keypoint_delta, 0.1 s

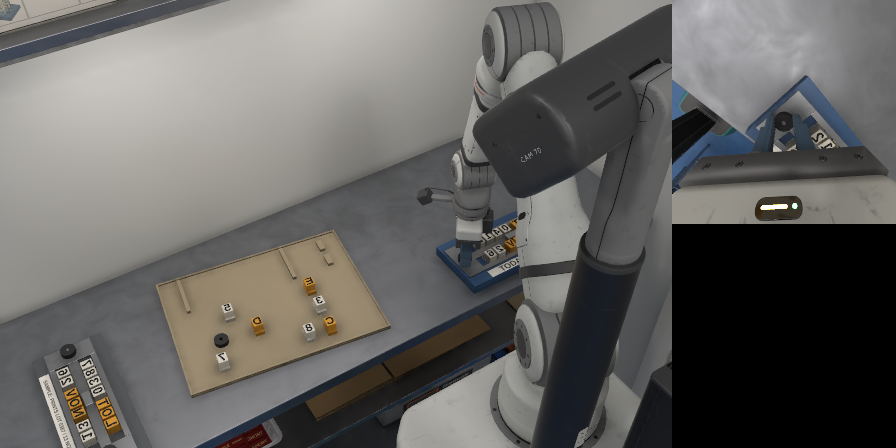R 213 1114 1089, 0 100 1, 13 -1 99, 25. Base. Camera 1159, -3 68 73, 100 4 0

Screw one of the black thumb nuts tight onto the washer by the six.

R500499499500500527495501477 B500500500
